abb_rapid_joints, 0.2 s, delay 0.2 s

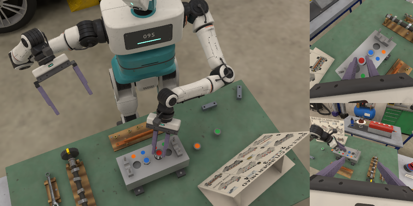R joints -15 73 69 134 -76 93 17, 361 -346 397, 67 29 -68, 37 -93 -4, 128. L joints 64 9 -67 93 -136 85 40, 535 -70 147, 43 -26 -87, -53 -85 0, 33. Torso joints 391. Base. Camera 1039 -197 1342, -52 12 -84, 26 96 -2
T_ROB_R: MoveAbsJ [-15.5,72.9,68.9,134.1,-76.1,92.9,16.7], vmax, fine, tool0;
T_ROB_R: g_MoveTo 128.0;
T_ROB_L: MoveAbsJ [64.1,8.9,-67.3,92.8,-136.0,85.3,40.2], vmax, fine, tool0;
T_ROB_L: g_MoveTo 33.4;
Set_torso [391.2];
Set_base [0.0,0.0,0.0];

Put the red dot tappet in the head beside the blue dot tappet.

T_ROB_R: MoveAbsJ [-15.5,72.8,68.9,134.1,-76.1,92.9,16.7], vmax, fine, tool0;
T_ROB_L: MoveAbsJ [63.3,9.1,-67.5,92.6,-136.3,84.2,39.9], vmax, fine, tool0;
T_ROB_L: g_MoveTo 0.0;
